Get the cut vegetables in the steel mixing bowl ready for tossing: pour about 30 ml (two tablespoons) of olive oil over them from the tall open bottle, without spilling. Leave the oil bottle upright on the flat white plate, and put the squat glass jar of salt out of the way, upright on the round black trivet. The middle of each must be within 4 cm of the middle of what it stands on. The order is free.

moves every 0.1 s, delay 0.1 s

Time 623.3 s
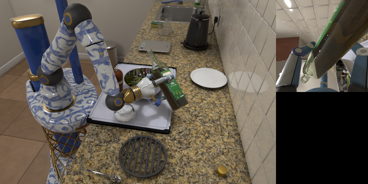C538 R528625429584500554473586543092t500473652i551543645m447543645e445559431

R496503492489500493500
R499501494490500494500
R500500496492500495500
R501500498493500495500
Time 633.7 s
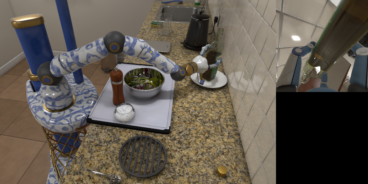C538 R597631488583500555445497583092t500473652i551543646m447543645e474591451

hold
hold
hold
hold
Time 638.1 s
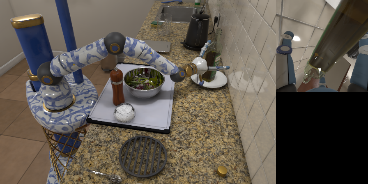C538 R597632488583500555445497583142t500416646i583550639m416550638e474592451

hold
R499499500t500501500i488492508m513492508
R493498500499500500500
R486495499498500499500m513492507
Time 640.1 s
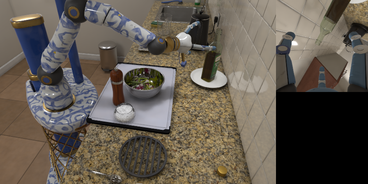C538 R568599472582517554445500584142t500418646i571541647m429541646e442555446

hold
hold
R500500500
hold
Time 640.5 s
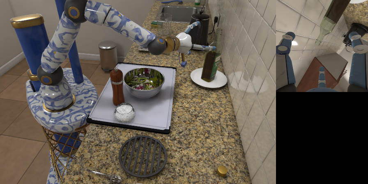C538 R568599472582517554445500584142t500418646i571541647m429541646e443555446

R500500500
hold
hold
R501500499
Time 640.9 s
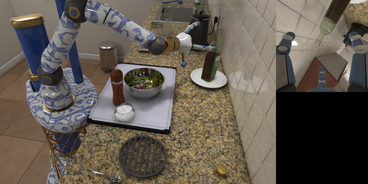C538 R568599473582517554445500584142t500418646i571541647m429541646e443555446

R503500492498503500500
R505500478495509499500
R506500463492515499500
R506502447488520501500
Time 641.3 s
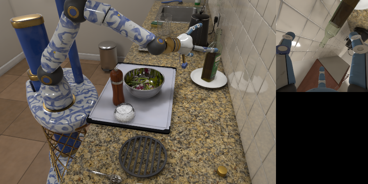C538 R570599465587519545453505588142t500418646i571541647m429541646e442555446

R501506434485525504500
R490511422483529508500e484492498
R476517416482530514500e482491496
R460524416484529521500e481490498
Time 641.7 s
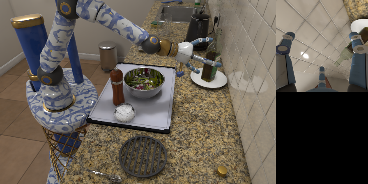C538 R567605428593536497493527596142t500418646i571541647m429541646e435551445

R442531423487527527500e480490499
R427535436491523532500e478491499
R416539457498517537500e479492499
R412537478504512539500e480493499
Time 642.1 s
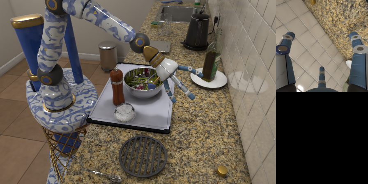C538 R540619401567565465509540591142t500418646i571541647m429541646e427548445

R413532497509506538500e482494499
R419525512514501534500e483495499
R429517523518498529500e485497499
R441510528519496524500e488498499
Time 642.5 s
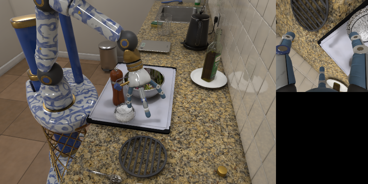C538 R503632402524594475496527596142t500418646i571541647m429541646e418544444

R454504528517495518500e491498499
R467500522514496512500
R480499515510497508500
R492500507
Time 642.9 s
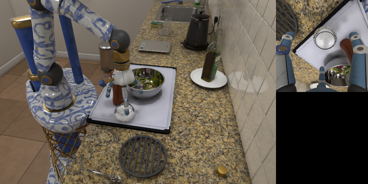C538 R483634414502600499486501599142t500418646i571541647m429541646e412543444

hold
hold
R500507499t500502500i499499500m502499500
R500515499t500507500i494496500m507496500
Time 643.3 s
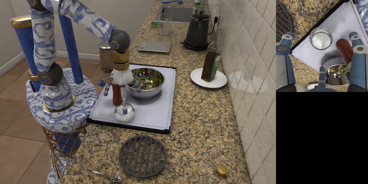C538 R483635414500600500485500599142t500418646i571541647m429541646e412543444

R500524500t500512500i490494500m511494500
R500530500t500511500i491495499m510494500
R500531500t500509500i491495499m504498500
R500529500t500505500i497498500m504498500
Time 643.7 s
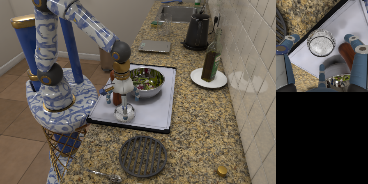C538 R483648414500600500485500599120t500432647i559534647m441534647e419545443

R499522500t500499500m502499500
R499515500t500506502i484491501m519489501
R500508500t500497500i498499500m502499500
Rt500502500i497499500m503498500
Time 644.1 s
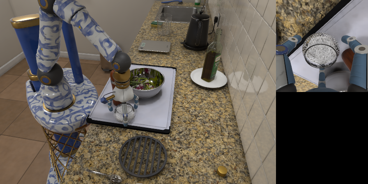C538 R483656414500600500485500599105t500436648i551530648m450529647e422546442

Rt500499499i506504499m493504499
Ri504502499
Rt500502499i499499499m502499499
Rt500507500i497498500m504498500
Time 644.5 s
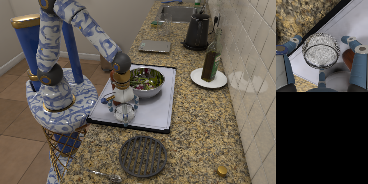C538 R483656414500600500485500599112t500435647i555532647m445532647e423546442

Rt500507500i496497500m504497500
Ri495497500m505497500
hold
Ri496498500m505498500
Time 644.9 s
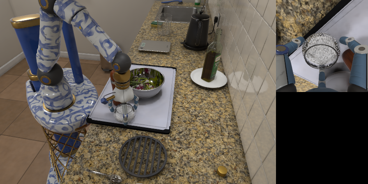C538 R483656414500600500485500599099t500442647i550529647m451528646e423546442

Rt500502500i495497500m501500500
hold
Rt500504500i496497500
Rt500505500i493496500m508495500
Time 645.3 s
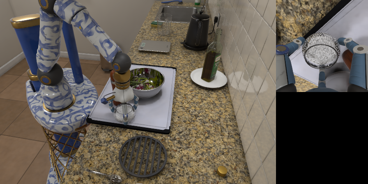C538 R483656414500600500485500599095t500443647i546527647m452528646e423546442

Rt500516499i479488497m522487497
Rt500527496i467481491m535480491
R500499500t500530495i463479488m538478489
R500493500
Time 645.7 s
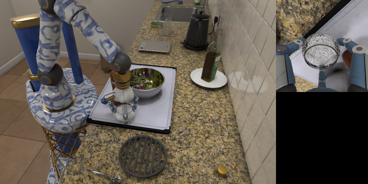C538 R483656414500600500485500599090t500445647i544525646m454527646e423546442

R500487500
R500481500
R500476500
R500478500
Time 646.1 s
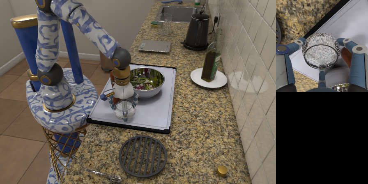C538 R483650414500600500485500599090t500446647i544525646m454527646e420545443

R500484500
R500491500
hold
hold
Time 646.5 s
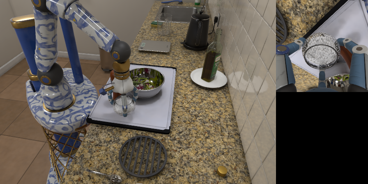C538 R483644414500600500485500599090t500446647i544525646m454527646e416544443

hold
hold
R502498493
R505498486
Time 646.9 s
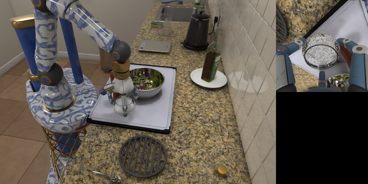C538 R483644414500600500485500599090t500446647i544525646m454527646e417544443

R508499479
R510499473
R513499466e525509493
R516499459500500500500
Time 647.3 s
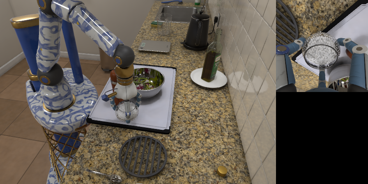C538 R487644403500600500485500599090t500446647i544525646m454527646e422546441

R518498456
R517499454
R517499454
R517500455
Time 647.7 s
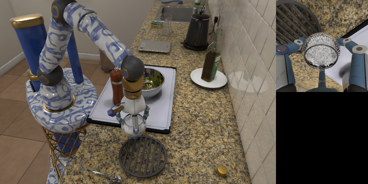C538 R495644383499600500485499599090t500446647i544525646m454527646e436553434

R516504458
R514508463
R509513474i464481488m536477489e516518484
R505517486e511512492
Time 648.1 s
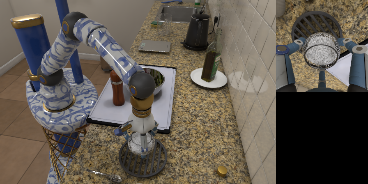C538 R501648366499600500485499599090t500446647i544525646m454527646e446562422

R502515496e506506496
R500511500e503503499
R499505501
hold
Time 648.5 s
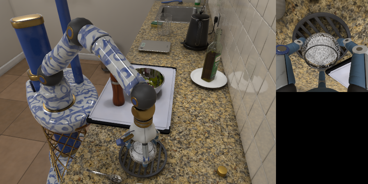C538 R502654363500600500485500599089t500446646i543526646m453527646e449566420

R500501500
hold
hold
R500502500t500523497i471483493m531482493
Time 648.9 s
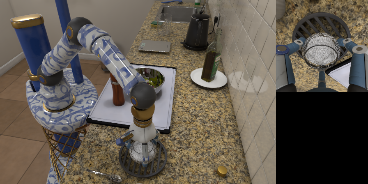C538 R502654363500600499485501599089t500446646i543526646m453527646e449566420

Rt500509500i489493499m512493499
Rt500499500i500500501m500500501
Rt500499500i501501500m499500500
Rt500499500i501501500m499500500
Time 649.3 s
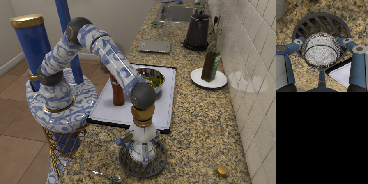C538 R502654363500600499485501599093t500444646i545527647m452528647e449566420

Rt500498500i501501500m499501500
Rt500495500i505503500m496502500
Rt500490500i510506500m492505500
Rt500494500i509505500m493504500
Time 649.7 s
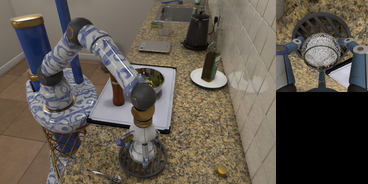C538 R502654363500600500485500599104t500438647i550530647m448530647e449567420

Rm496502500
hold
Ri501500500
hold
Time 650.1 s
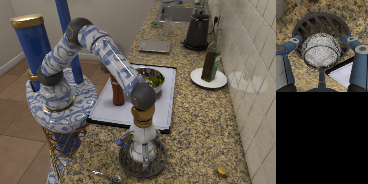C538 R502654363500600500485500599113t500436647i555533647m444532647e449567420

hold
R500499500
R500493500
R500485500
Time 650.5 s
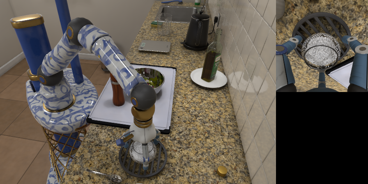C538 R502654363500600500485500599113t500436647i556532647m444532647e449566420

R500475500
R500467500
R500463500
R500463500
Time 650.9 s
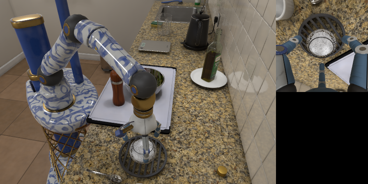C538 R502642363500600499485501599113t500436647i556532647m444532647e447564420

R500469500
R500477500
R500488499
hold
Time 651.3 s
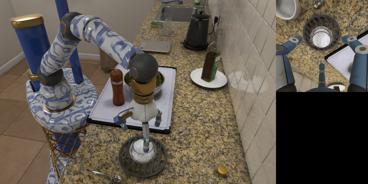C538 R502630363500600499485501599113t500436647i556532647m444532647e445562421

R500500500
hold
hold
hold
